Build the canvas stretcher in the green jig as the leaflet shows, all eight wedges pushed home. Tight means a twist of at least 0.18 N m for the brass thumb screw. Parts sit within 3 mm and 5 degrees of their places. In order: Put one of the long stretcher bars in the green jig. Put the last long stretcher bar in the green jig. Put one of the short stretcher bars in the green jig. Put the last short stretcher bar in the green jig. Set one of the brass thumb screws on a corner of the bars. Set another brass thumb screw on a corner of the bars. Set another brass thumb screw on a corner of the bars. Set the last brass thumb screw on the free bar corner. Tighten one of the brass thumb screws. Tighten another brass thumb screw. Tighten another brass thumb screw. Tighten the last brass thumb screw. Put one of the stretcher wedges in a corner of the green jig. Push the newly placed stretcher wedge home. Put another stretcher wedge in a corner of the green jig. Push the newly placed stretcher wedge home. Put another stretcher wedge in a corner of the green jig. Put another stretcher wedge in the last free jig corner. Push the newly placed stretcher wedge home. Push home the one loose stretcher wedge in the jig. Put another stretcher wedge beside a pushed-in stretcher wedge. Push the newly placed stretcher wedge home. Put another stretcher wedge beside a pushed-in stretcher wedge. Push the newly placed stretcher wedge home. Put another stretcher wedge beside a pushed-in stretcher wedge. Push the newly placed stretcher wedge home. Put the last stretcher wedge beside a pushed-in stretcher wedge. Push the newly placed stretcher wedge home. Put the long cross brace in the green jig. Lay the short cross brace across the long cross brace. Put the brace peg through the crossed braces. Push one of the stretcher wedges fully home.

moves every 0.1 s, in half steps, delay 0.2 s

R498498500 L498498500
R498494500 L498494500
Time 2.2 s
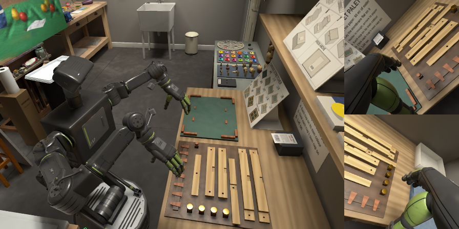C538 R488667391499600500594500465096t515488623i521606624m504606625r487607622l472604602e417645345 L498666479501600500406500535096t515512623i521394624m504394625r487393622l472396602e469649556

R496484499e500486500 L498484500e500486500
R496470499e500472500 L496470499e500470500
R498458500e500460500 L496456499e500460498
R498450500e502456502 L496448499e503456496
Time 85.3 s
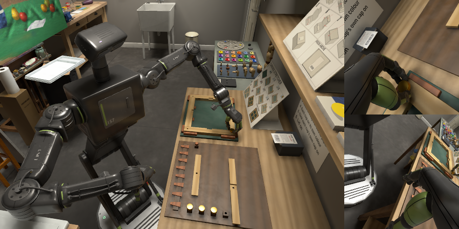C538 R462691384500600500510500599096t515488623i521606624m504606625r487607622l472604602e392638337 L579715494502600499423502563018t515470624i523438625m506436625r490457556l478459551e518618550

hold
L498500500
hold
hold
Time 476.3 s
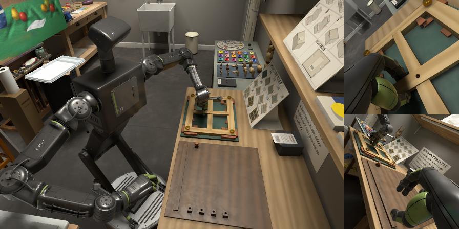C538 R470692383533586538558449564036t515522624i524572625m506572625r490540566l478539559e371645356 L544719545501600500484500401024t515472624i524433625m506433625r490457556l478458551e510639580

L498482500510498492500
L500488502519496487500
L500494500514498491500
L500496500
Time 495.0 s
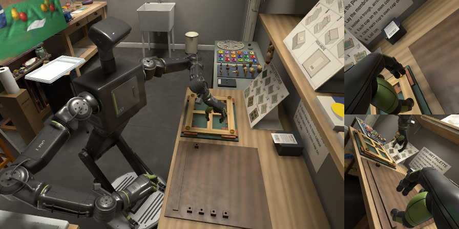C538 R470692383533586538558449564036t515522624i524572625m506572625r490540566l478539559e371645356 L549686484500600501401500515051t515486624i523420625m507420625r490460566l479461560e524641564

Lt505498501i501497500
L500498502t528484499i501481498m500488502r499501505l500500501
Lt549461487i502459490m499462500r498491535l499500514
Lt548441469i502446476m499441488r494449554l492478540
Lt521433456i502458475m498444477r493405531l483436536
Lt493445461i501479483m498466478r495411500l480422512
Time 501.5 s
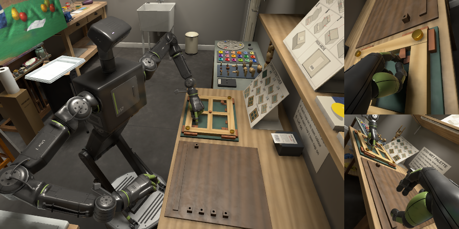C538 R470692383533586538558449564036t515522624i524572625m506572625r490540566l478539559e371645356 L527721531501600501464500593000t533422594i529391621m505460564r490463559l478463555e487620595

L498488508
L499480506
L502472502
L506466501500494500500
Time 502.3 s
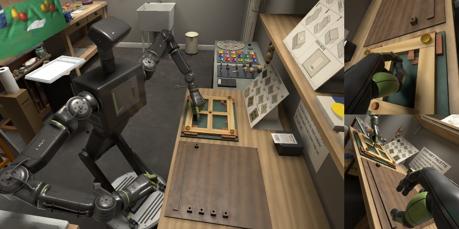C538 R470692383533586538558449564036t515522624i524572625m506572625r490540566l478539559e371645356 L530712534502600501456500590000t533422594i529391621m505460564r490463559l478463555e482615595

L533492506500468500500e523476486
L526496503500472500500
L524496503500472500500
L526498505500472500500
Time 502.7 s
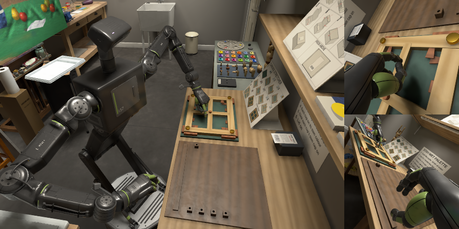C538 R470692383533586538558449564036t515522624i524572625m506572625r490540566l478539559e371645356 L537710535501600502436499577000t533422594i529391621m505460564r490463559l478463555e485611593

L529498508500468500500
L540498514500456500500
L547498521500444498500
L546498527500440498500
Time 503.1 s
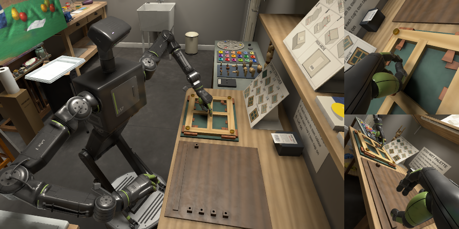C538 R470692383533586538558449564036t515522624i524572625m506572625r490540566l478539559e371645356 L544710537501600502418500557000t533422594i529391621m505460564r490463559l478463555e482619596

L541498532500440500500
L536498537500440500500
L528498542500438500500
L521498549500438500500
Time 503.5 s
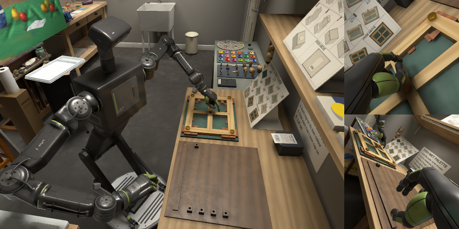C538 R470692383533586538558449564036t515522624i524572625m506572625r490540566l478539559e371645356 L553710544500600501401500516000t533422594i529391621m505460564r490463559l478463555e483625596

L516500554500440500500
L514500556500440500500
L512506555502442500500
L512520553502444500500
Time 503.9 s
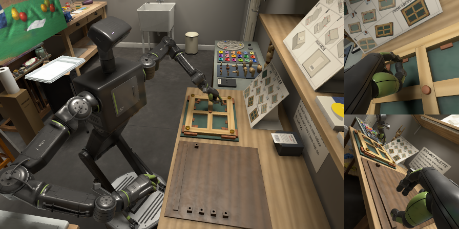C538 R470692383533586538558449564036t515522624i524572625m506572625r490540566l478539559e371645356 L557710556500600501405500470000t533422594i529391621m505460564r490463559l478463555e485627596

L510530545500454500500
L505534525500474500500
L500528510
L498516502
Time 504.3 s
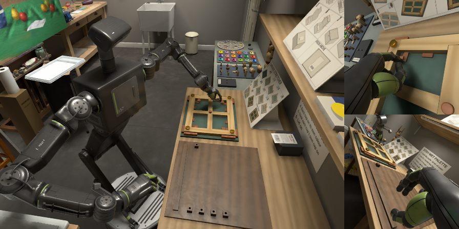C538 R470692383533586538558449564036t515522624i524572625m506572625r490540566l478539559e371645356 L560716565500600500419500441000t533422594i529391621m505460564r490463559l478463555e491628594

hold
hold
hold
hold
L500512500
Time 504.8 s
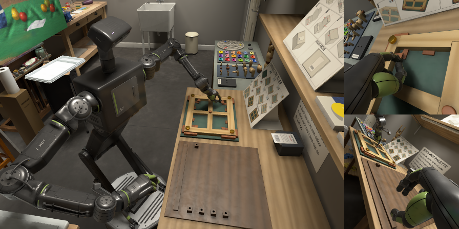C538 R470692383533586538558449564036t515522624i524572625m506572625r490540566l478539559e371645356 L559718565500600501419500441000t533422594i529391621m505460564r490463559l478463554e492629593

L500524502
L502522500
L504512501
L506504501
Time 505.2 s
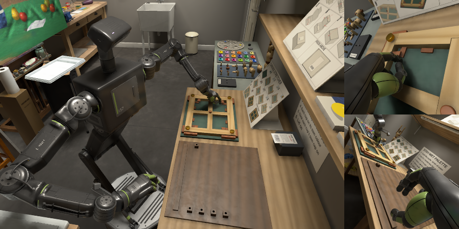C538 R470692383533586538558449564036t515522624i524572625m506572625r490540566l478539559e371645356 L560722565500600501419500441000t533422594i529391621m505460564r490463559l478463554e494629592

L507500497
L505498495
L503498494
L501498494
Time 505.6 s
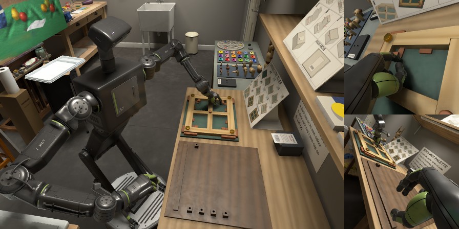C538 R470692383533586538558449564036t515522624i524572625m506572625r490540566l478539559e371645356 L561723565500600501419500441000t533422594i529391621m505460564r490463559l478463554e496630591

L501498494
hold
L500498498
hold
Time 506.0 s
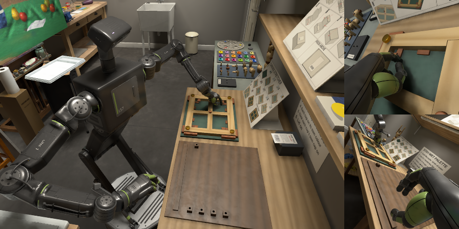C538 R470692383533586538558449564036t515522624i524572625m506572625r490540566l478539559e371645356 L562723564500600501419500441000t533422594i529391621m505460564r490463559l478463554e496630591

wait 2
L494496499
L492494498500496500500
L496494491500474500500
L504492480500450500500
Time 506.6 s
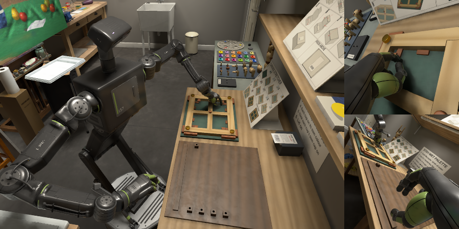C538 R470692383533586538558449564036t515522624i524572625m506572625r490540566l478539559e371645356 L561723564500600501420500440000t533422594i529391621m505460564r490463559l478463554e496630591

L517494473502436500500
L525498474502430500500
L530500479500430500500
L529500485500438500500e559510446
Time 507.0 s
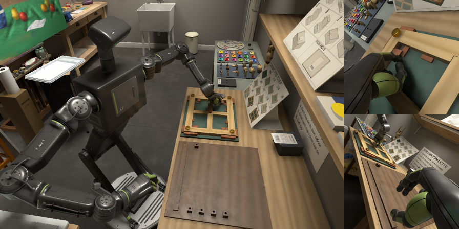C538 R470692383533586538558449564036t515522624i524572625m506572625r490540566l478539559e371645356 L564722559499600500453500412000t533422594i529391621m505460564r490463559l478463554e508633583

L520502492500462500500
L508500500
L499500504
hold
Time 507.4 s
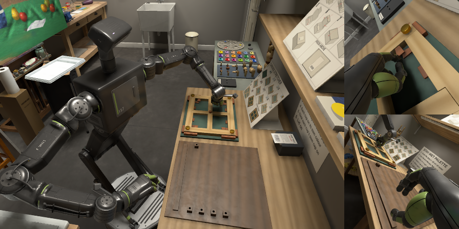C538 R470692383533586538558449564036t515522624i524572625m506572625r490540566l478539559e371645356 L569723557499600500482500402000t533422594i529391621m505460564r490463559l478463554e516634575

hold
hold
L502498498
L505498497
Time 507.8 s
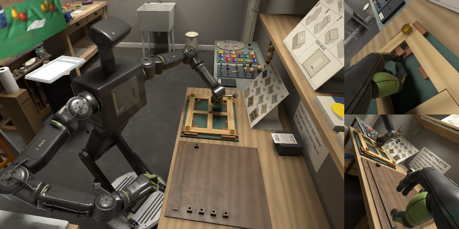C538 R470692383533586538558449564036t515522624i524572625m506572625r490540566l478539559e371645356 L569723557499600500481500402000t533422594i529391621m505460564r490463559l478463554e516634575

L504498499
L502498500
L502498498
L501498496i501499501
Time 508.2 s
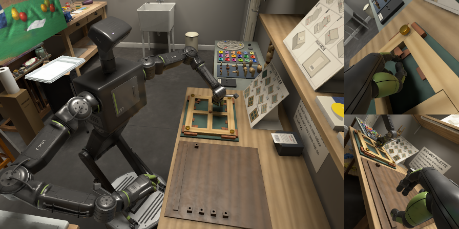C538 R470692383533586538558449564036t515522624i524572625m506572625r490540566l478539559e371645356 L570723557499600500481500402000t533422594i528391621m505460564r490463559l478463554e517635574

L501498496
L501498496
L501498496500500500500i502499499
L501498496i502500500
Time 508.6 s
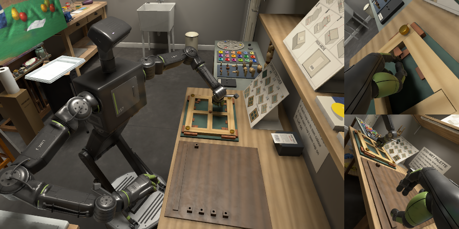C538 R470692383533586538558449564036t515522624i524572625m506572625r490540566l478539559e371645356 L570723556499600500482500402000t533422594i528390622m505460564r490463559l478463554e518635574

Li502499499
Li503499499
L500498500
Li503500499
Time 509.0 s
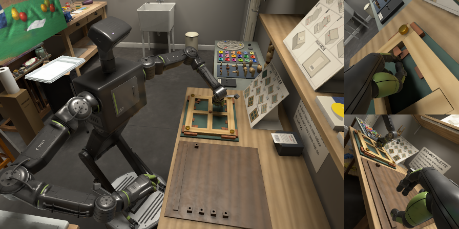C538 R470692383533586538558449564036t515522624i524572625m506572625r490540566l478539559e371645356 L570723555499600500482500402000t533422594i528390622m505460564r490463559l478463554e518635573

hold
hold
Li502500500
L498498502
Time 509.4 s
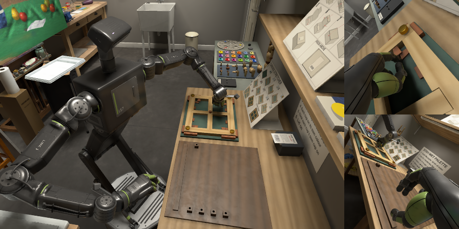C538 R470692383533586538558449564036t515522624i524572625m506572625r490540566l478539559e371645356 L570723555499600500482500402000t533422594i529391621m505460564r490463559l478463554e518635573

L494498501
L488496500
L485494501i501499500
L485488501i499499500
L488478500
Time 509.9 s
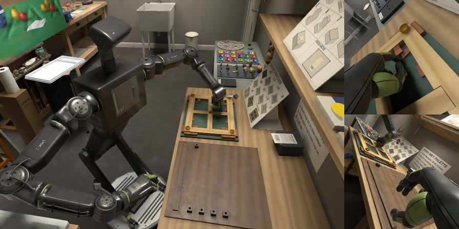C538 R470692383533586538558449564036t515522624i524572625m506572625r490540566l478539559e371645356 L569723555499600500482500402000t533422594i530391621m505460564r490463559l478463554e517635574

L493464497500502500500
L495452495500508500500i499500500
L495440485500514500500
L490430469500520500500
